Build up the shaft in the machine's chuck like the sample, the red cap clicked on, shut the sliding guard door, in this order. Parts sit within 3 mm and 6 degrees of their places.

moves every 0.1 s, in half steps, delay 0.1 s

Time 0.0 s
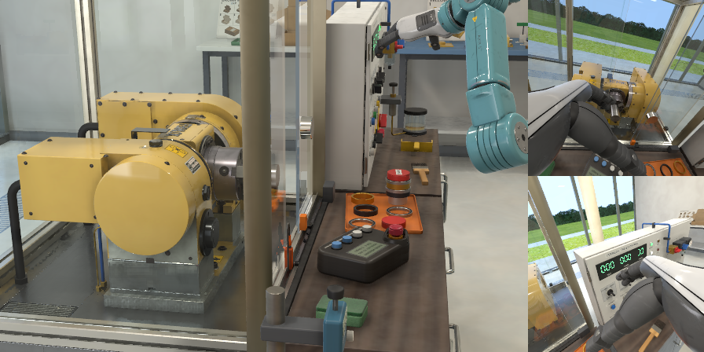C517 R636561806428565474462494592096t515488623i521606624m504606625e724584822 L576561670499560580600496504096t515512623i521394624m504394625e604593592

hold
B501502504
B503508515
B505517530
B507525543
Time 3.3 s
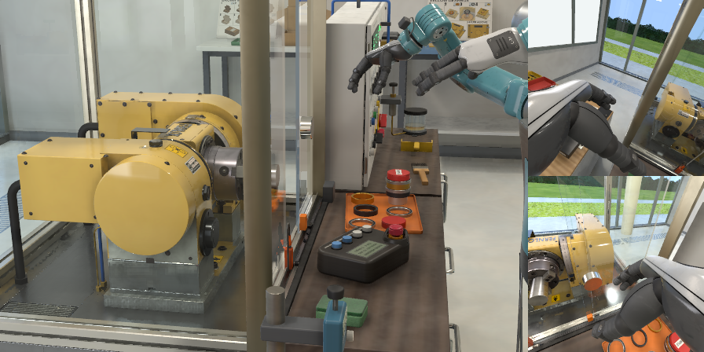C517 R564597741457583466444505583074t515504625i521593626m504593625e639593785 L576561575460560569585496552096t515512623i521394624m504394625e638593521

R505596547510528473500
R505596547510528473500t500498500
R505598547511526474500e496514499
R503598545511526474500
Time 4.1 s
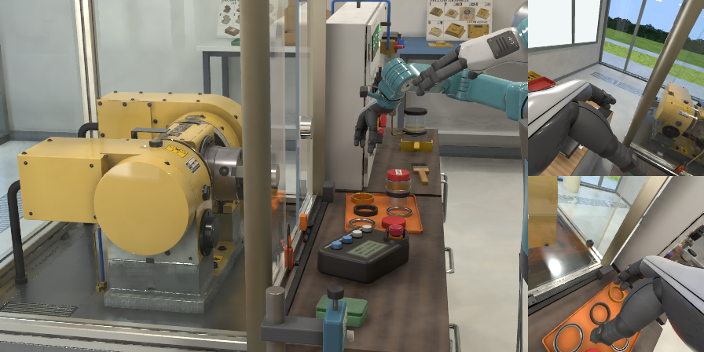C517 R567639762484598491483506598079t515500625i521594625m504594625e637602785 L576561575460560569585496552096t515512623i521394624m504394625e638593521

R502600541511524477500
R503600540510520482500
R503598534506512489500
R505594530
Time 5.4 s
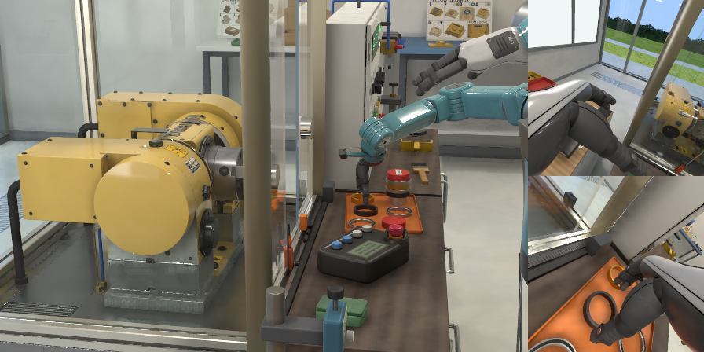C517 R569675775500600500499500600079t515500625i521594625m504594625e632613782 L576561575460560569585496552096t515512623i521394624m504394625e638593521

R501498501500470500500
R501500501500466500500
R501500501500464500500
R503500500500462500500
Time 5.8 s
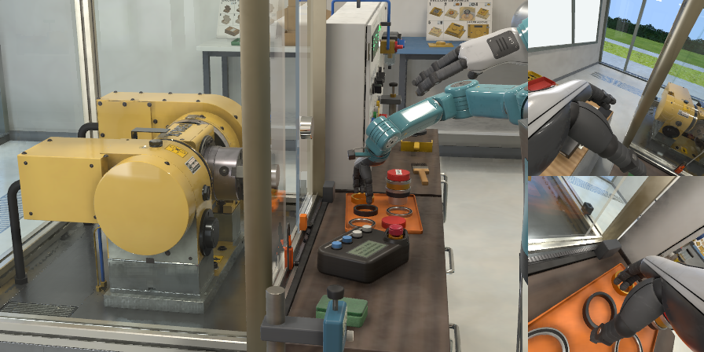C517 R569675775500600500479500598079t515500625i521594625m504594625e637612784 L576561575460560569585496552096t515512623i521394624m504394625e638593521

R503500500500464500500
R501500501499466501500
R503500503499468501500
R506500506500476500500
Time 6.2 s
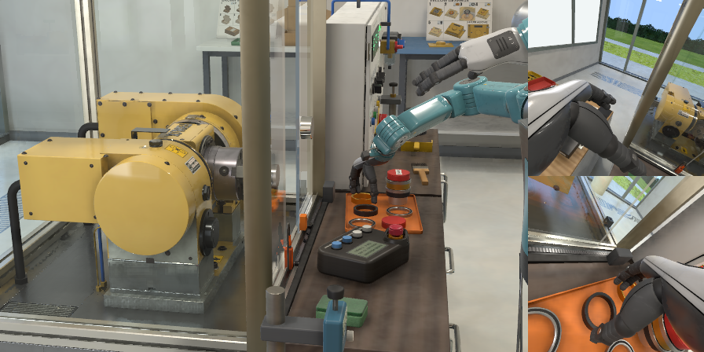C517 R569675775500600500454500589079t515500625i521594625m504594625e644610787 L576561575460560569585496552096t515512623i521394624m504394625e638593521

R507500507500486500500
R506500506
hold
hold
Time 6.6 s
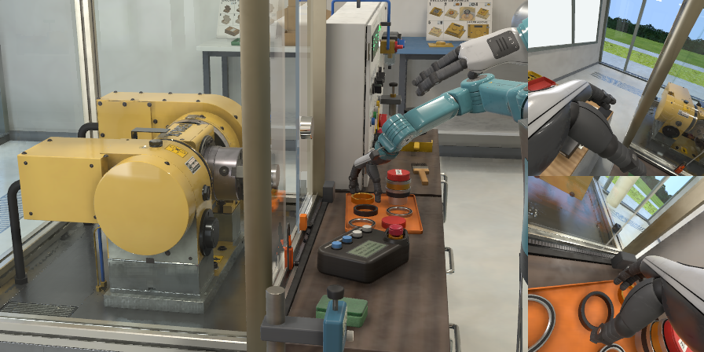C517 R570675776500600500443500582079t515500625i521594625m504594625e648609788 L576561575460560569585496552096t515512623i521394624m504394625e638593521

hold
R500516500
R500534500
R500544500
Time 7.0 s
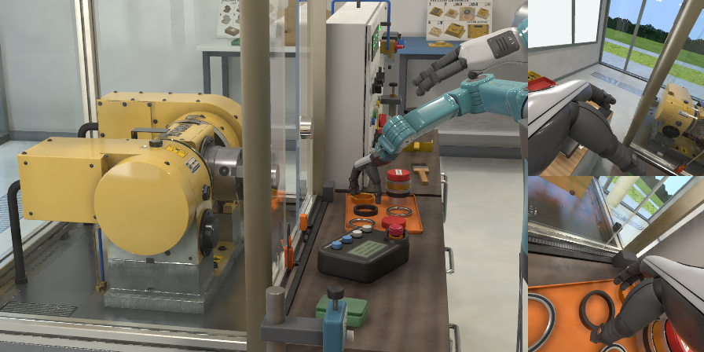C517 R571677776500600500443500582079t515500625i521594625m504594625e648609788 L576561575460560569585496552096t515512623i521394624m504394625e638593521

R499542501
R500534500
R500524500
R500514500
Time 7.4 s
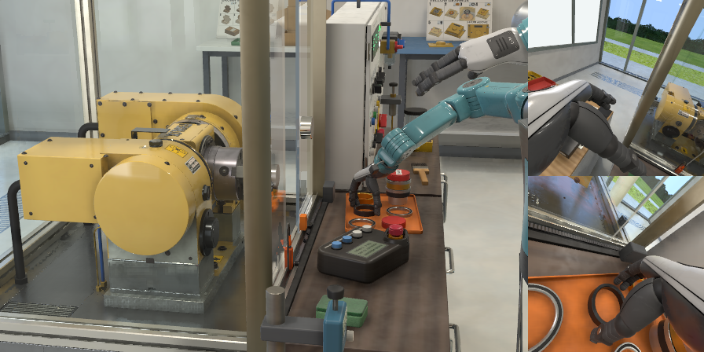C517 R570685776500600500444500583079t515500625i521594625m504594625e646612787 L576561575460560569585496552096t515512623i521394624m504394625e638593521

Re497494500
hold
hold
hold
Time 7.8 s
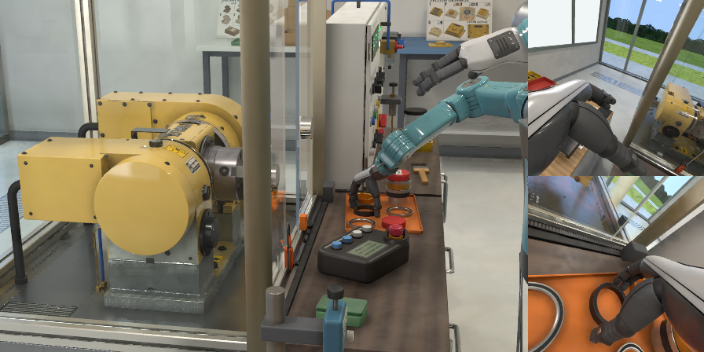C517 R570686776500600501444499583079t515500625i521594625m504593625e646611787 L576561575460560569585496552096t515512623i521394624m504394625e638593521

R501502499499502499500t500505500i500495500m500494501
R501502499499504499500t500510500i500489500m500488501
R500502500t500511500i500488500m500488500
Rt500511500i500490500m500489500
R501502499t501513500i500493500m500498500
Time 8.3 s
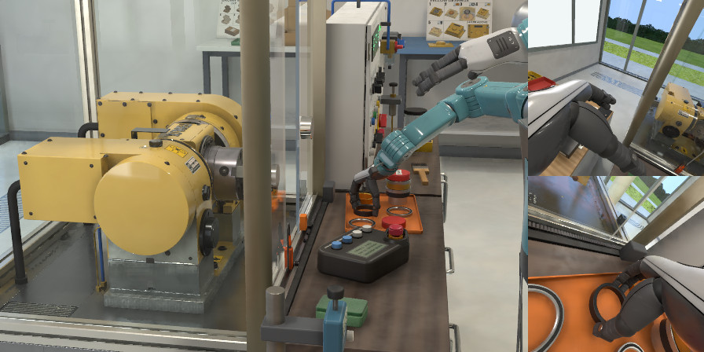C517 R570686776500600500445499584063t515507625i521584626m504585625e645611787 L576561575460560569585496552096t515512623i521394624m504394625e638593521

Rt502530496i499483498m500494499
Rt503543490i499474495m500489497
R500498500m500487497
R499480496499502501500t503543488i499469494m501483497
R493460490496504501500
R490450485489512503500t502536492i499474496m501486498
